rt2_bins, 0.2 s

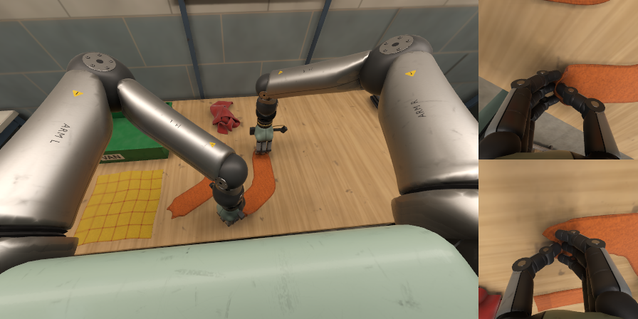R 557 -147 30, -12 -1 -99, -99 -2 12, 0, tips 0 -4 142, 23 5 144, 0 13 147, -23 5 145. L 281 1 30, 3 -2 -100, 60 -80 4, 0, tips 0 5 142, 23 -5 144, 0 -11 147, -23 -3 144. Base. Head -5 57. Camera 126 -7 631, 54 -5 -84, -9 -100 0

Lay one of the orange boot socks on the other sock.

0 128 128 146 128 128 128 255 128 129 128 128 128 128 128 128 128 128 127 128 127 128 146 128 128 128 255 128 128 128 128 128 128 128 129 128 128 128 128 128 128 128 128 128
